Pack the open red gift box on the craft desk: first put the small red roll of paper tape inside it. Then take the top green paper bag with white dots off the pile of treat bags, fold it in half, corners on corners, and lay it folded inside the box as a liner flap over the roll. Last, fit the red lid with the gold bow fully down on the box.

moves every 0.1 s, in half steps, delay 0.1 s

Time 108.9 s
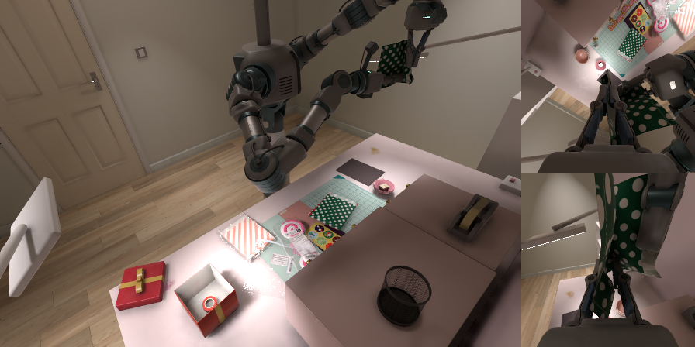C537 R601566454592509538539496408013e497599389 L605552443500600500401500516002e587526516

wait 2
R492498500
R486498499
R482496498
R482496498
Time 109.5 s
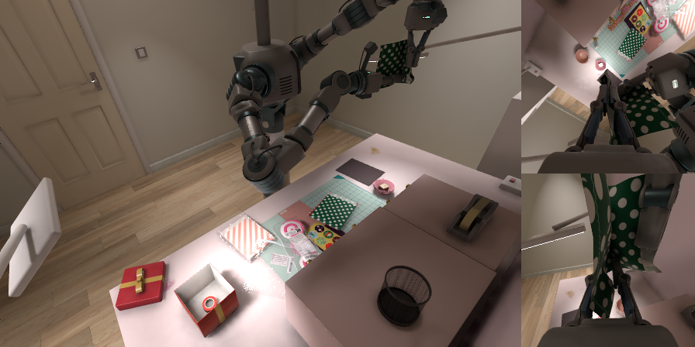C537 R600566453592509538538496408013e495598388 L605552443500600500401500516002e586526516

R488496499
hold
hold
hold
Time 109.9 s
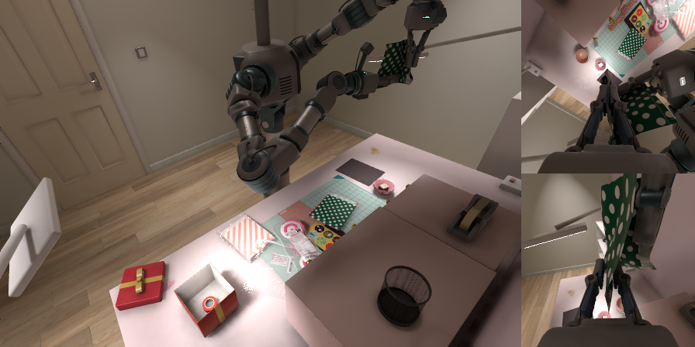C537 R597566453592509538539496408013e492597387 L605552443500600500401500516002e586526516

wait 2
R501498502 L497498505500512500500
R504498499 L497498505500526500500
R507496496500500502500 L499498506500536500500
R508496492 L499498506500540500500
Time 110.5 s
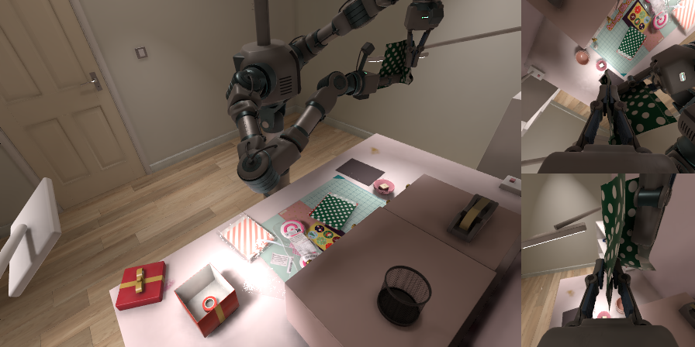C537 R598566452592509538539496408013e493597387 L605552443500600500403500525002e586527516

R508496492501500502500 L499498506498542500500
R508496492 L497498505498542500500
R506496491 L499498506500538500500
R504496493 L499498506500530500500
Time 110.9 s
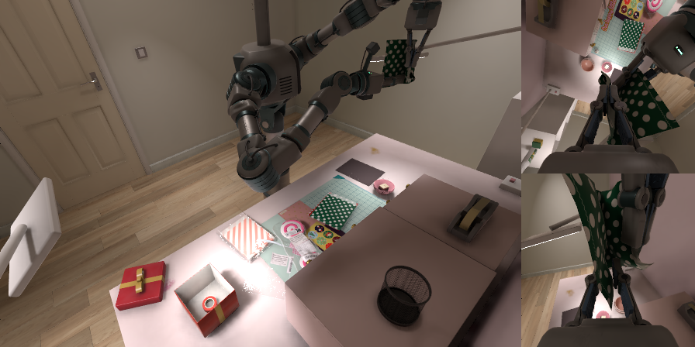C537 R600566449592510538539497408013e493596387 L605552443500600499415500553002e587527517

L497498505500516500500
R500498502
hold
L499498506500500500500
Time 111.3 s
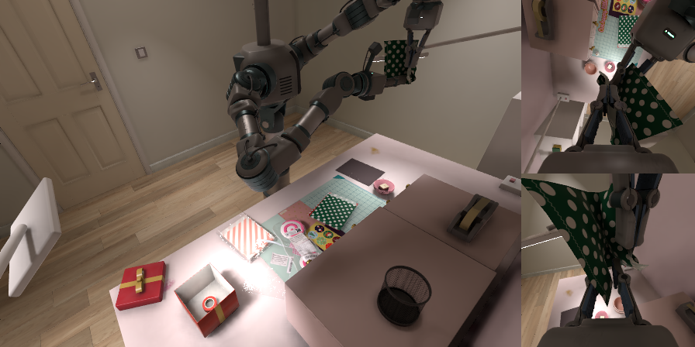C537 R601566448592510538539497408013e492595387 L605552443500600500424500564002e587527516

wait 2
R499496504500500502494
R499496504500500502494
R499496504500500500494
hold
